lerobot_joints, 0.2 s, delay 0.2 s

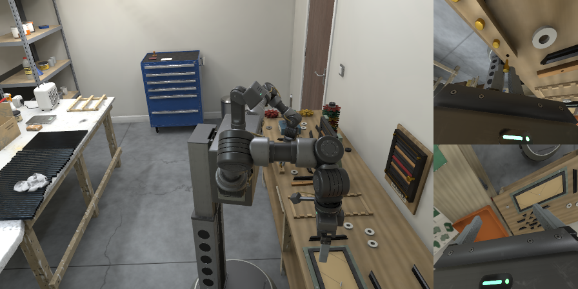R joints -5 140 7 97 -81 49 107, 378 -537 1279, 0 0 -100, 0 100 0, 110. L joints -30 97 -10 109 -56 17 -16, 234 520 853, -22 -34 -91, 83 -55 1, 12. Torso joints 766. Base. Camera 266 -1260 2001, -21 84 -49, 98 22 -5
{"right_j1.pos": -5.4, "right_j2.pos": 140.0, "right_j3.pos": 6.8, "right_j4.pos": 96.8, "right_j5.pos": -80.6, "right_j6.pos": 49.1, "right_j7.pos": 106.8, "right_grip.pos": 100, "left_j1.pos": -29.7, "left_j2.pos": 97.1, "left_j3.pos": -10.4, "left_j4.pos": 108.7, "left_j5.pos": -55.9, "left_j6.pos": 17.3, "left_j7.pos": -16.4, "left_grip.pos": 11, "t1.pos": 766.2, "forward.pos": 0.0, "left.pos": 0.0, "turn_left.pos": 0.0}

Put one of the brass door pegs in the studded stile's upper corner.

{"right_j1.pos": -5.3, "right_j2.pos": 139.9, "right_j3.pos": 6.8, "right_j4.pos": 96.9, "right_j5.pos": -80.6, "right_j6.pos": 49.0, "right_j7.pos": 106.8, "right_grip.pos": 100, "left_j1.pos": -11.1, "left_j2.pos": 105.5, "left_j3.pos": -36.1, "left_j4.pos": 116.0, "left_j5.pos": -36.4, "left_j6.pos": 16.7, "left_j7.pos": -12.8, "left_grip.pos": 0, "t1.pos": 766.2, "forward.pos": 0.0, "left.pos": 0.0, "turn_left.pos": 0.0}
